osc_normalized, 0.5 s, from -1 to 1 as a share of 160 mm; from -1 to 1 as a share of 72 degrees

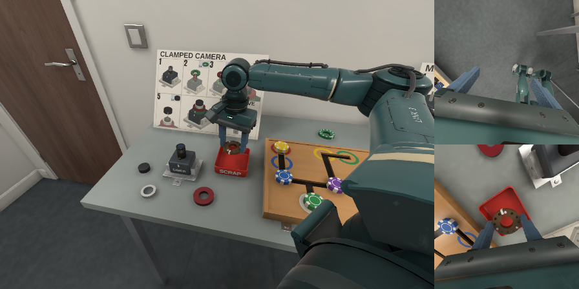R 424 -362 927, -1 -1 -100, 93 36 -1, 56. L 356 374 1073, 0 0 -100, 0 -100 0, 110. Base. Head -37 38. Camera 98 -53 1280, 62 -48 -62, -61 -79 0

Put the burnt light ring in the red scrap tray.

[-0.001, -0.005, -0.068, 0.002, -0.001, -0.012, 0.19, 0.000, 0.000, 0.000, 0.000, 0.000, 0.000, -1.00, 0.000, 0.000, 0.000, 0.000, 0.000]
